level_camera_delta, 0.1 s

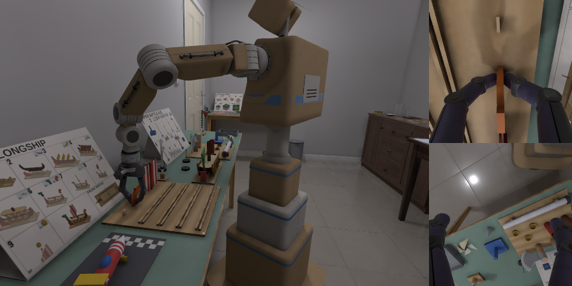R 274 108 1474, 0 100 0, -63 0 -78, 126, tips 0 -74 146, 0 74 147. L -278 401 738, 0 100 0, -99 0 16, 1, tips 0 9 145, 0 -8 146. Base. Camera 423, 0 25 97, 100 -2 0

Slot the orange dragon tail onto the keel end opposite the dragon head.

R500500500500500500500i500500500 L500500500500500500499t500478487i500535477 B500500500
